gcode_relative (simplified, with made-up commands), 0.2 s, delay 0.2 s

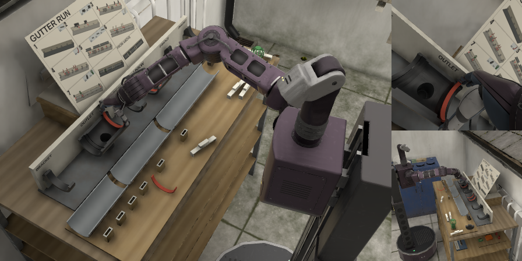R 643 -162 105, 2 1 -100, 96 -28 1, 81, tips 11 -12 102, 18 91 103, 3 96 101, -10 97 98, -24 94 81. Base. Camera 127 654 1116, 18 -63 -75, -96 -29 2

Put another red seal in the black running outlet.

G91 G1 X-0.2 Y-0.2 Z-1.2
M100 (index) -0.9 1.3 -0.5
